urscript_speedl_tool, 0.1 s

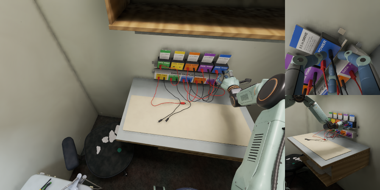R 566 537 632, 15 14 98, -1 99 -14, 29, tips 0 -23 147, 19 11 146, -20 11 147. Base. Head 8 50. Camera 1555, 0 77 64, 100 0 0

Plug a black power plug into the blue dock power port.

speedl(in_tool([-0.003, -0.005, -0.002, 0.02, 0.03, 0.04]), a=5)
rq_move(218)
set_thumb([0.000, 0.029, -0.005])
set_index([-0.021, -0.011, 0.000])
set_middle([0.024, -0.014, -0.005])
set_base([0.000, 0.000, 0.00])
set_head([0.00, 0.00])
